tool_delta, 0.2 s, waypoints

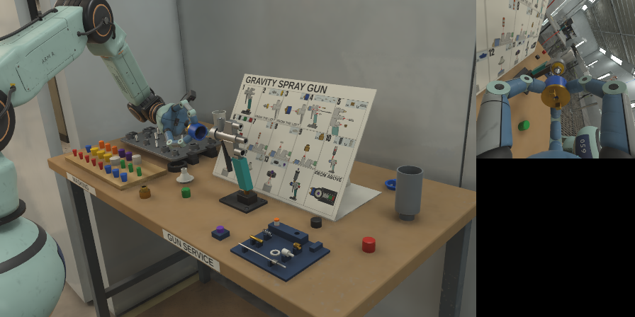R -127 328 1086, 67 13 -73, -64 -41 -66, 35, tips 0 -25 132, 22 13 132, -23 13 132. Base. Camera 1268, -2 35 94, 100 7 0

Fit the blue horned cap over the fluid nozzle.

R507495508494511474485t500507497i491495495m510495495 B500500499
